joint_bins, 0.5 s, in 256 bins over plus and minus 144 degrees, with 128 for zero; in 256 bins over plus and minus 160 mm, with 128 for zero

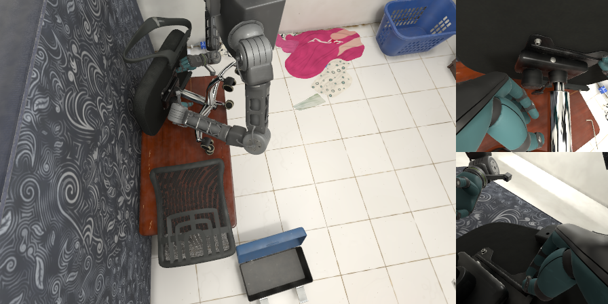R joints -13 39 -68 98 -127 -77 113, 284 -105 686, 98 6 -21, 17 36 92, 0, tips 15 37 124, 16 57 125, 7 45 63, -10 43 56. L joints 2 41 -35 115 64 -73 33, 287 93 667, -69 -38 -62, -73 42 55, 22, tips 15 -29 124, 21 -66 126, 4 -66 125, -12 -66 122. Torso joints 244. Base. Camera 322 795 1839, -12 -32 -94, -95 32 1

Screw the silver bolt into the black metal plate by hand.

135 115 126 106 121 104 151 0 128 128 128 128 128 128 128 128 128 128 128 128 128 128 128 128 128 128 128 59 128 128 128 128 128 128 128 128 128 128 128 128 128 128 128 128
